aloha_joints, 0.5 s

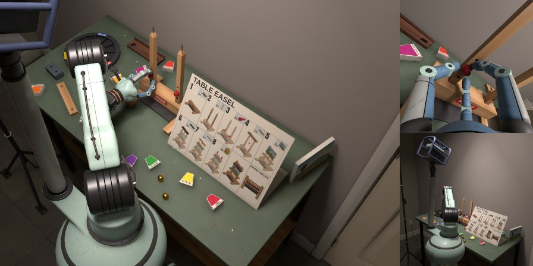R joints -58 60 107 60 -83 65, 464 381 117, 99 -2 -10, 0 -97 24, 34, tips 0 -23 146, 20 11 147, -25 14 147. Torso joints 308. Base. Camera -232 -521 1304, 43 39 -81, 67 -74 0
[-1.007, 1.043, 1.871, 1.044, -1.451, 1.129, 0.24, 0.000, -0.023, 0.146, 0.020, 0.011, 0.147, -0.025, 0.014, 0.147, 0.308, 0.000, 0.000, 0.000]

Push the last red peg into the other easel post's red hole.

[-1.034, 1.038, 1.896, 1.068, -1.466, 1.143, 0.47, 0.000, -0.044, 0.146, 0.042, 0.024, 0.146, -0.038, 0.022, 0.147, 0.308, 0.000, 0.000, 0.000]
